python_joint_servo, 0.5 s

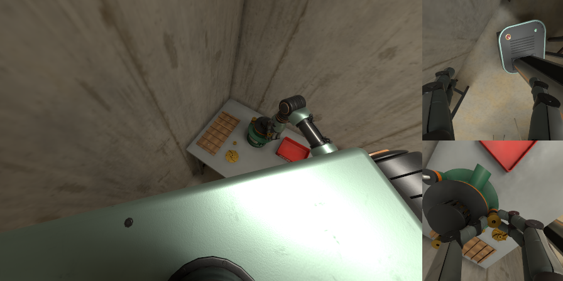R joints -5 38 104 38 -95 -168, 392 -406 194, 0 0 -100, -100 6 0, 14, tips 0 -16 145, 12 16 146, -12 15 146. L joints -58 10 116 6 -58 80, 70 275 53, 0 0 -100, -27 -96 0, 126, tips 0 75 146, 12 -74 147, -12 -74 147. Torso joints 906. Base. Camera 111 -15 867, 42 -10 -90, -23 -97 0
right.servo_j([-0.095, 0.666, 1.815, 0.670, -1.666, -2.926])
right.gripper.move(0.014)
right.move_thumb(0.000, -0.016, 0.145)
right.move_index(0.012, 0.016, 0.146)
right.move_middle(-0.012, 0.015, 0.146)
left.servo_j([-1.006, 0.177, 2.016, 0.110, -1.005, 1.389])
left.gripper.move(0.126)
left.move_thumb(0.000, 0.075, 0.146)
left.move_index(0.012, -0.074, 0.147)
left.move_middle(-0.012, -0.074, 0.147)
torso.move(0.906)
base.move(0.000, 0.000, 0.000)

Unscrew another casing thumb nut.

right.servo_j([-0.098, 0.687, 1.831, 0.690, -1.670, -2.218])
right.gripper.move(0.024)
right.move_thumb(0.000, -0.021, 0.146)
right.move_index(0.012, 0.022, 0.147)
right.move_middle(-0.012, 0.021, 0.146)
left.move_thumb(0.000, 0.075, 0.145)
